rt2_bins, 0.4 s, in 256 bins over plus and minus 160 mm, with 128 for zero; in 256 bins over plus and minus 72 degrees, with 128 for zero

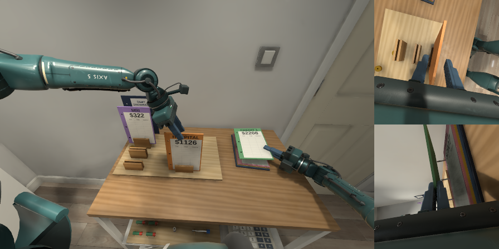R 656 -192 850, 51 85 -9, 2 -12 -99, 4. L 468 161 1013, 10 -44 -89, -97 -24 1, 32. Base. Head 17 37. Camera 112 26 1337, 76 24 -60, 30 -96 0

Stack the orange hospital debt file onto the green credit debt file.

0 128 129 119 125 127 128 254 127 128 116 128 128 128 180 128 128 128 128 128
